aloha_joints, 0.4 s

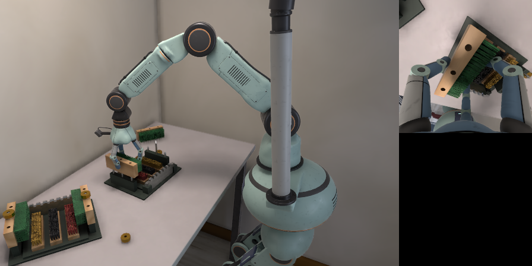R joints -22 35 91 -5 47 120, 495 207 117, 1 -1 -100, -7 -100 1, 70, tips 0 -40 149, 37 24 148, -37 24 148. Torso joints 276. Base. Camera -184 966 714, 39 -81 -44, -90 -44 2
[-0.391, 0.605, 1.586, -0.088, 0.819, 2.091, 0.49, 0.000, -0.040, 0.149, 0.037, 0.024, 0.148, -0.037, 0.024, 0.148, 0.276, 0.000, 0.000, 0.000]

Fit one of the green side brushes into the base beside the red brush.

[-0.386, 0.648, 1.581, -0.083, 0.787, 2.085, 0.39, 0.000, -0.026, 0.147, 0.029, 0.015, 0.147, -0.030, 0.015, 0.147, 0.277, 0.000, 0.000, 0.000]
